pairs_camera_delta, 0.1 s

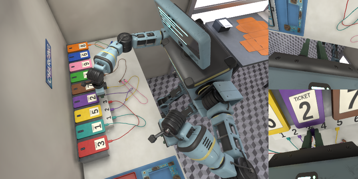R -210 37 1034, 0 54 84, -28 -81 52, 11. L 144 233 756, -1 54 84, -27 -81 52, 23. Base. Camera 1857, 0 -53 -85

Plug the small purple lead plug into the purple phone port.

R: position x=-8 y=+2 z=-1 rotation rx=+0.0 ry=-0.3 rz=+0.1 grip=-5 | L: position x=+0 y=+0 z=+0 | base forward=+0 left=+0 turn_left=+0.0
